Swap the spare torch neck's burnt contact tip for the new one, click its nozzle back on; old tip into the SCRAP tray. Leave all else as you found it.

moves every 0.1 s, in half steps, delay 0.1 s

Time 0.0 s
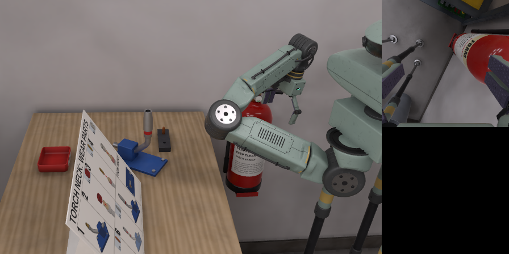C533 R584684565486599503450490586120e529658508

hold
R493498498500502500500e499492487
R481492493500506503500e498478467
R461484486500514506500e498466443
R443476481500520506500e501460422
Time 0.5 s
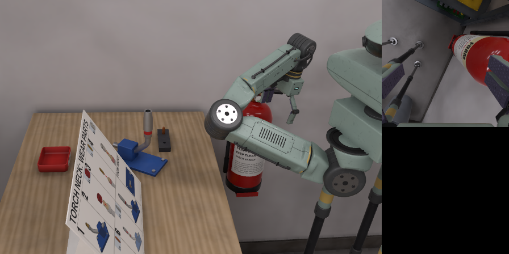C533 R581682564485599504453490587120e529656505

R427470474498526507500e506456404
R413464470498530510500e513454393
R408462469499532511500e518460396
R407462467499532511500e522470404
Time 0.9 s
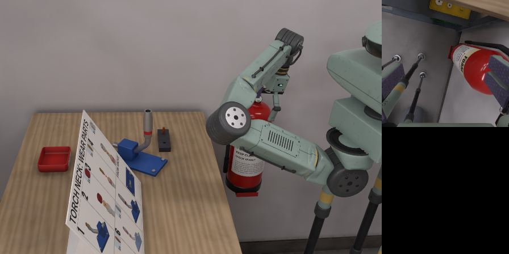C533 R565676559481598506471489595120e530647486

R408462469499532511500e518486423
R408462469498532513500e519488430
R408462469495530512500e517492437
R406462468495530512500e515498447
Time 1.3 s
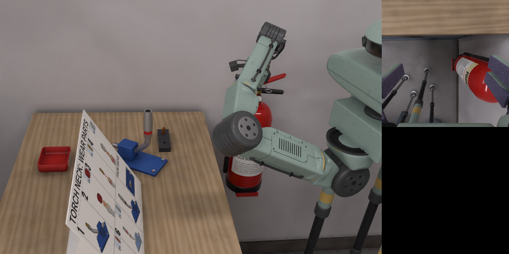C533 R548669553476597510492488599120e534644468

R406462468495532512500e519494449
R408462469496532514500e517496459
R408462469495530515500e508508469
R407462470495530515500e500516479
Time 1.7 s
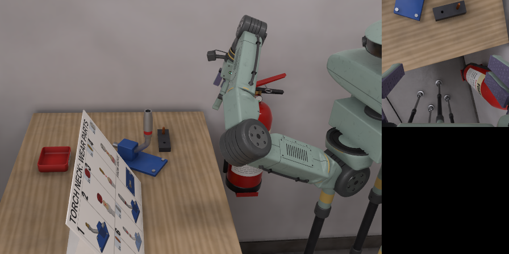C533 R526660545470594513519492598120e538643458

R414466472495530512500e500512484
R424468474495526512500
R443476481496520511500
R460484487498514507500
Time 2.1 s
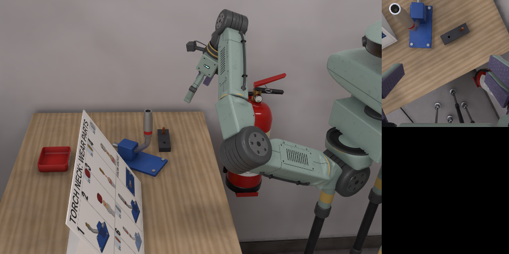C533 R510653540466592516537498593120e538645454

R479492494498506504500
hold
R498500501
hold
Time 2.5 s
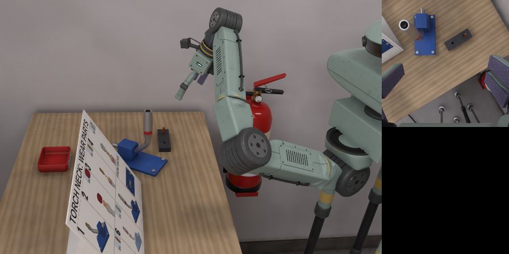C533 R504651538463591517542500591120e538646454

R500500500
B505500500
B518500500
B534500500
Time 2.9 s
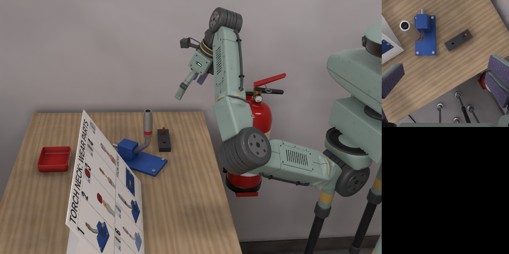C533 R504650538463591517542500591120e537646454

B547500500
B551500499
B547500499
B537500500
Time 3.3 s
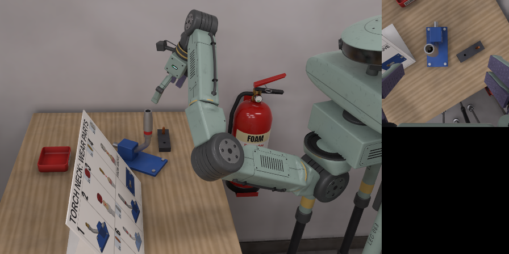C533 R485651531463591517542500591120e521646447

B521500500
hold
hold
hold
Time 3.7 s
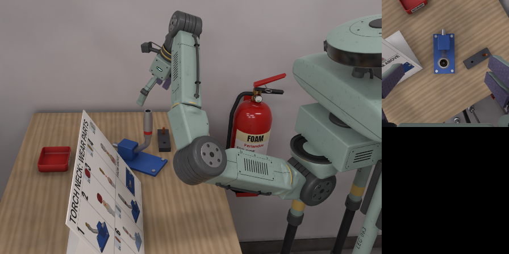C533 R478651528463591517543500590120e511646444

hold
hold
hold
R505512496500500500485e510494484
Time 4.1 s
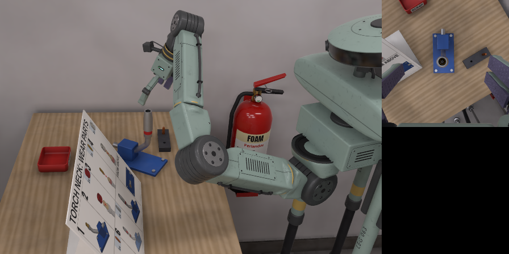C533 R479651528463591517542500591120e512646444

R508526491500500500460e518492469
R509544486500500500460e515506463
R509556486500500500460
R498558494500500500460
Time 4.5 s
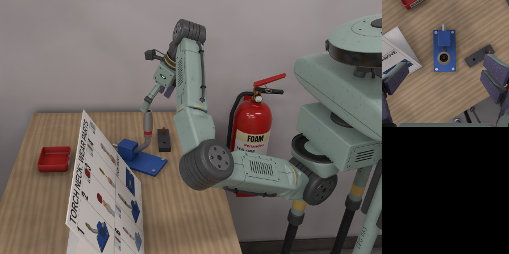C533 R480658526463591517543501591106e514646439

R487554501500500500460
R483550507502500499463
R482548510502500499467
R485540508500500500500
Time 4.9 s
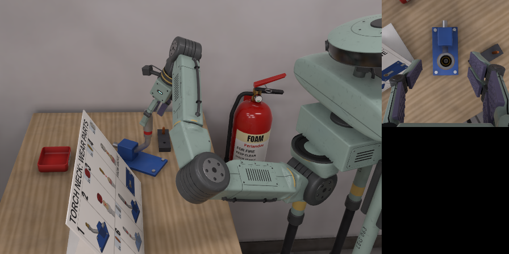C533 R478668526463591517542500591074e513653436

R488530505e497510497
R494516502
hold
hold
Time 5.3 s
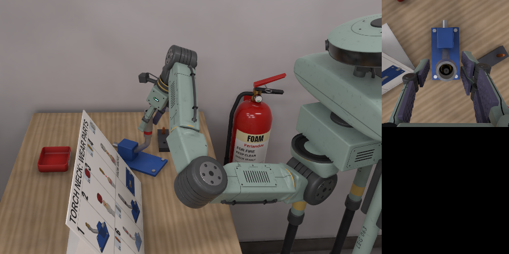C533 R476674527463591517542500591051e512656436

R500500500500500500469
hold
hold
hold
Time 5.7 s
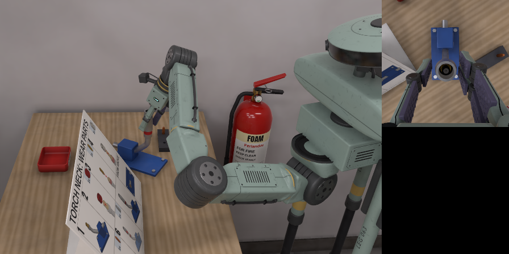C533 R476674527463591517542500591039e512656436

hold
hold
hold
hold
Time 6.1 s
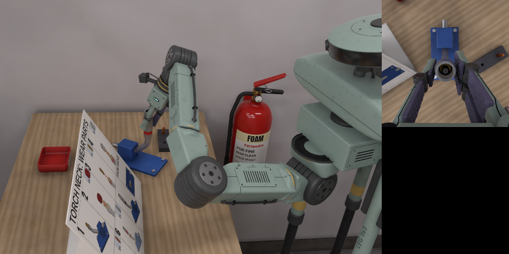C533 R476674528463591517542500591029e512656436

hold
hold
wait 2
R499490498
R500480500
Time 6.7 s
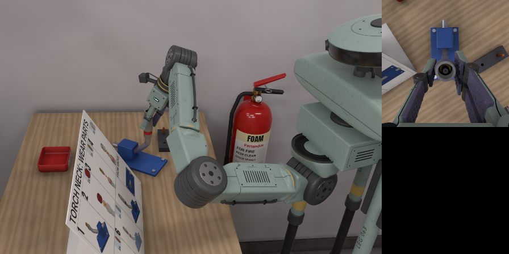C533 R476674528463591517542500591028e512656436

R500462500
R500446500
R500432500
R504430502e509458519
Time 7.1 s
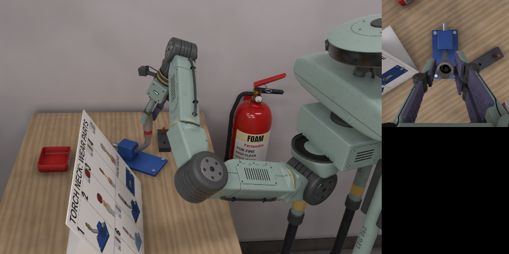C533 R476669527463591517542500591030e512652438

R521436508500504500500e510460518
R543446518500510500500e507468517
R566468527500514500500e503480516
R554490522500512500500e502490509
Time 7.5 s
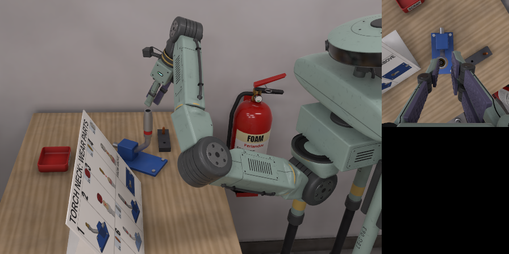C533 R478655529464591518544500590019e514645441

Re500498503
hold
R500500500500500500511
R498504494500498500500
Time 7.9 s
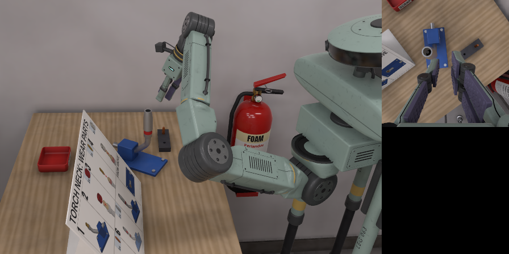C533 R487652532465591520550500587019e514643442

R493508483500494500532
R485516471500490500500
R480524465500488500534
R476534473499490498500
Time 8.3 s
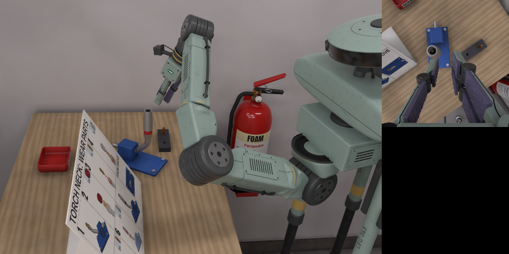C533 R486654530464591519547500588021e514645440

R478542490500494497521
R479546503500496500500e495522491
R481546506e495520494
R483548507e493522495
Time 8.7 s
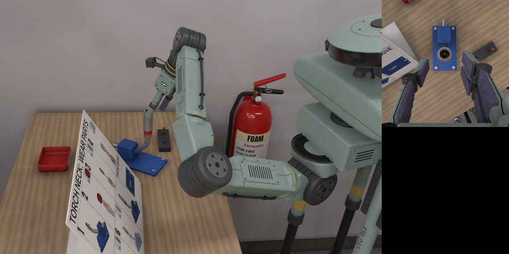C533 R481662526464592517542500591052e514649437

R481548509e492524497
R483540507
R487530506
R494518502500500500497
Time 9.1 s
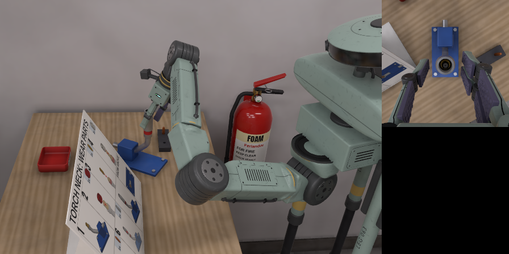C533 R477672527463592517541500591052e512654436

R498508501
hold
R500500500500500500470
hold
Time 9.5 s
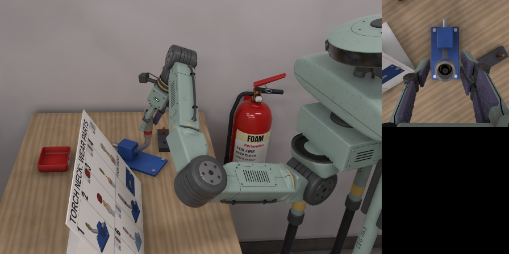C533 R476674528463592516541500591049e512655436

hold
hold
hold
hold
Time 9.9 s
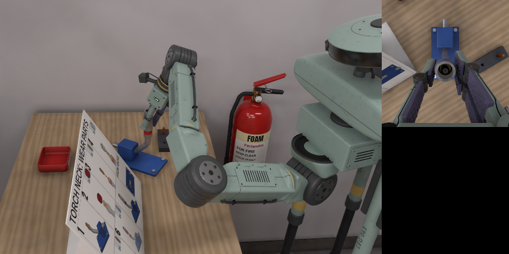C533 R476674528463592516541500591029e512655436

hold
hold
hold
hold
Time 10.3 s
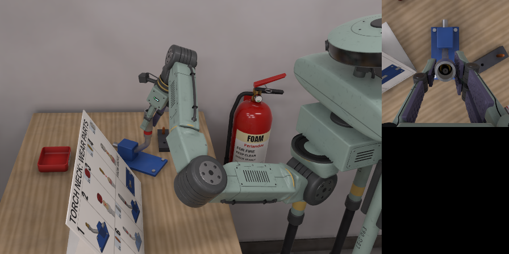C533 R476674528463592516541500591028e512655436

R500492500
R500480500
R500460500
R500444500
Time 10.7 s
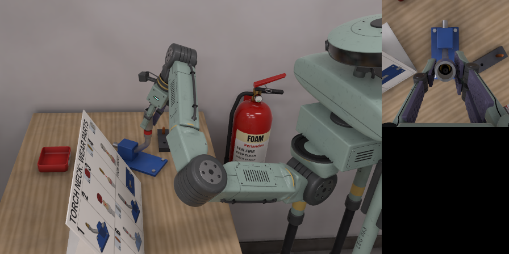C533 R476673528464592517541500591028e512655437

R500432500e507462517
R504430502500502500500e510460518
R521432508500504500500e510462518
R544446517500510500500e507468517
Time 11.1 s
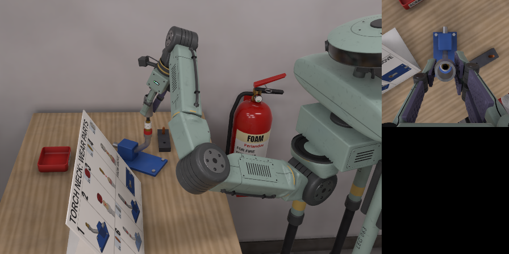C533 R476662528464592517542500591028e513648440

R570468529500516500500e503478513
R590492536500518500500e499490511
R597518537500520500500e494502511
R588542534500520500500e490514506
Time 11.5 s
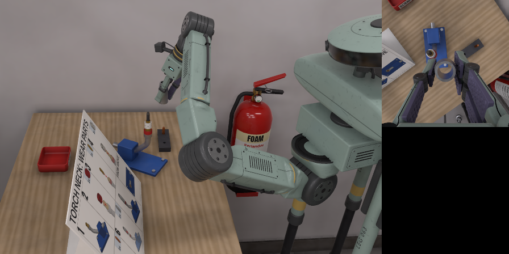C533 R489652533465592520550500586028e514643443

R559570525502514499500e487530498
R533594513e485544489
R514606507500502497500e484554482
R504608502e487554479
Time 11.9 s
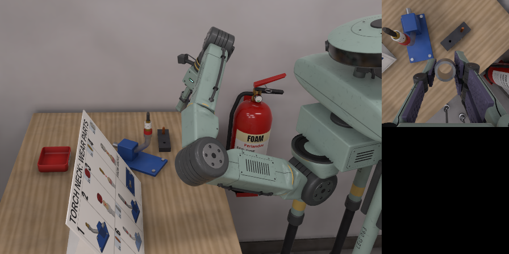C533 R503666538467591524559500581028e511648443

R502608499e490554480
R502608499e491554481
R500602500e493552483
R500592500e494548487
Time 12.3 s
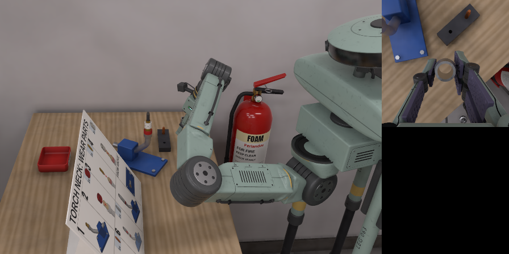C533 R504689539468592524559500581028e509660439

R502570499e496536490
R502542499
R500518500
R500506500
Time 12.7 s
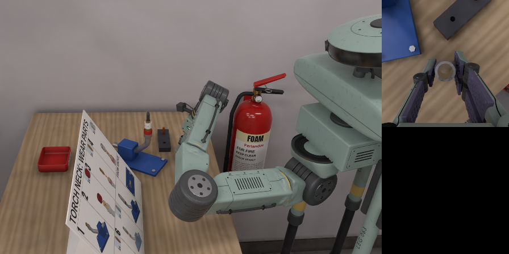C533 R504704539468592524559500581028e508667437

hold
hold
R500506500
R500514500
R500518500
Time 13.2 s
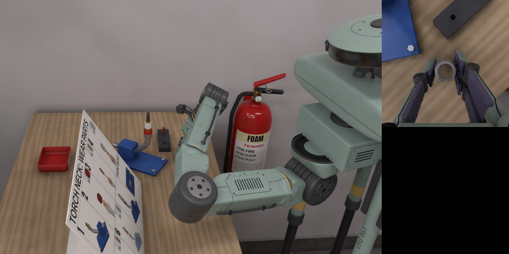C533 R503705539468592524559500581028e508668437

R500516500500500500522
R500510500
hold
hold
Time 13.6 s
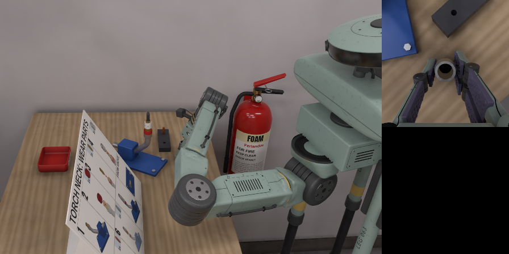C533 R503709539468592524559500581028e508670437

hold
hold
hold
hold
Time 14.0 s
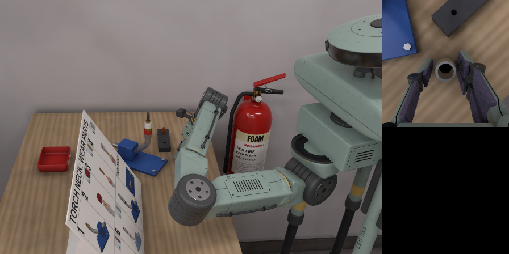C533 R503709539468592524559500581040e508670437

hold
hold
R500486500
R500468500
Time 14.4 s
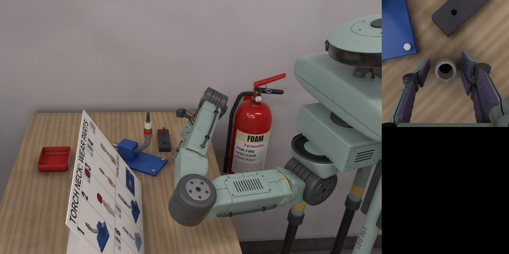C533 R503709539468592524559500581050e508670437

R500442500
R502422499499502498496
R500408500496504495500e506446513
R500402500493504492492e504444523
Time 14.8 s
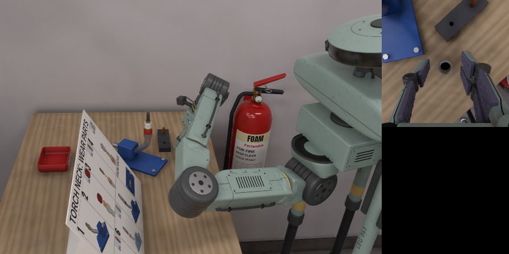C533 R504695538469592524560500580049e508665438

R500400500489506491500e502444533
R500400500487506488496e502444538
R499400498488506486500e506442540
R492400497487508485495e507446542
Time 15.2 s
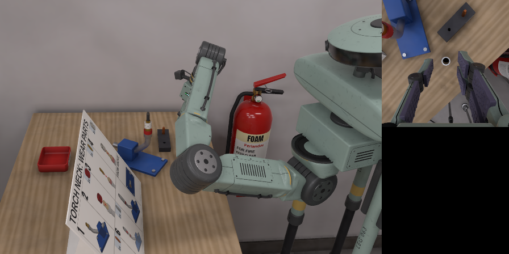C533 R504674538477596518563501578038e509653444

R470416487484510485500
R443430478483510483497
R424464471485508483500e498486525
R410490467488506486500e505484512
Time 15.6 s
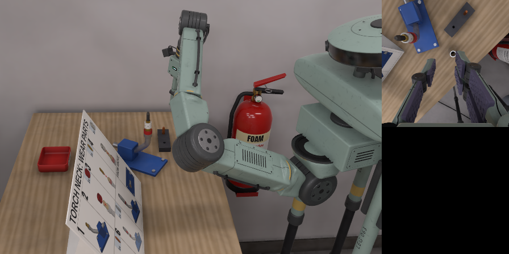C533 R496657535490599508569501573032e510644452

R413506467488506489500e511476506
R421508471491506492500e511476506
R440506478493504495500e507482508
R460506485496502495500e505488506
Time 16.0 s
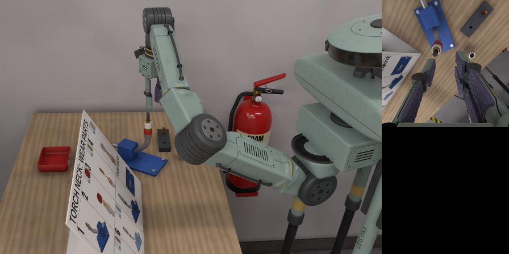C533 R479657529499600502572499569032e511640455

R481504493
R493504498498500501500
hold
hold
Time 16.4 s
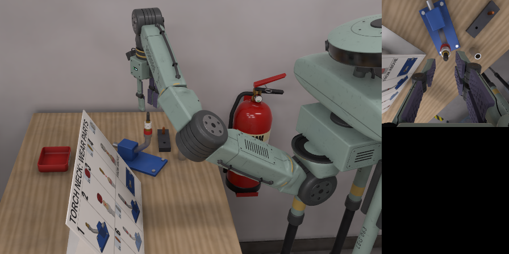C533 R475658528501600500572500569032e512638456

R500512500500500500495
R500524500500500500490
R500534500
R500538500500500500494
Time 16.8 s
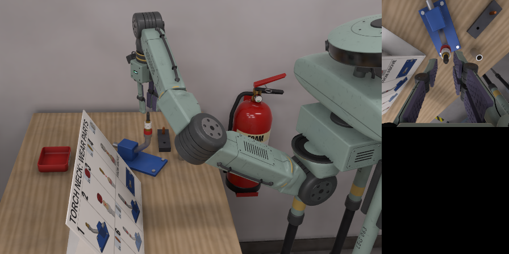C533 R475661528500600500572500569022e511640455

R499536498
R499526498e501506489
R502514499e502500493
hold
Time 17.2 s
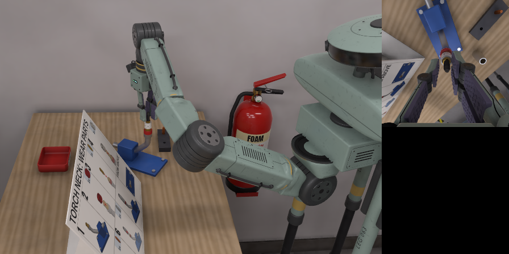C533 R475668527500600500572500569019e510643453

hold
R498500501500500500488
hold
R500500500
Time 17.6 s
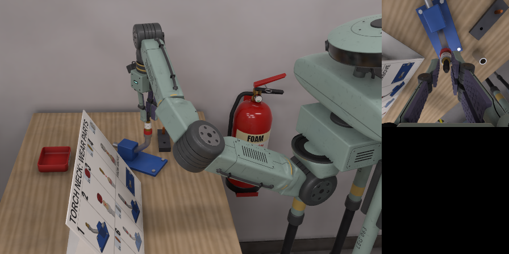C533 R475668528500600500572500569016e510643452

hold
R499500498500500500497
hold
hold
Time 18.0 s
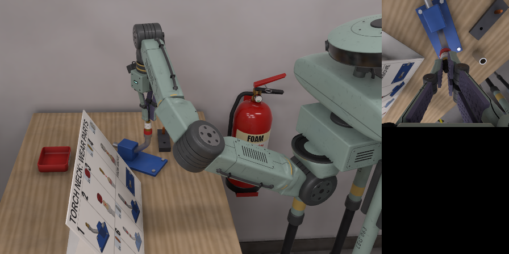C533 R475668527500600500573500569007e510643453

hold
R500500500500456500500
R500500500500412500500e516476494
R500498500500394500500
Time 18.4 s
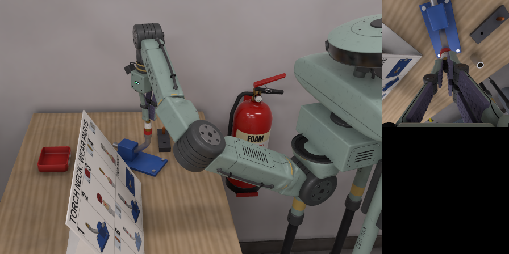C533 R475668527500600500564500577006e510643452

R500498500500392500500e522466494
R500498500500388500500e513478497
R500498500500390500500
R500498500500390500500e500500500
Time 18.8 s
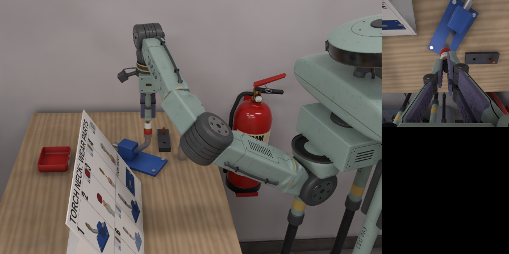C533 R476668527500600500491500600006e514637451

R500498500498388501500
R500498500500390500500e498502501
R498498501500390500500
R498498501500392500500e497502503
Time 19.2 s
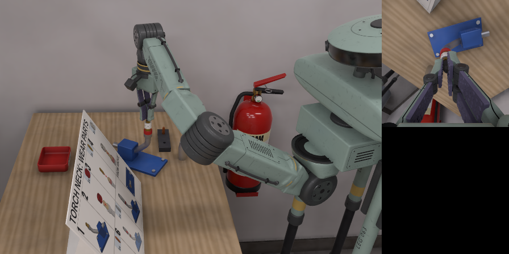C533 R476668527500600500422500563006e514636451

R498498501500388500500
R498498501500392500500e498502501
R498498501500392500500e498502501
R498498501500392500500e497502503
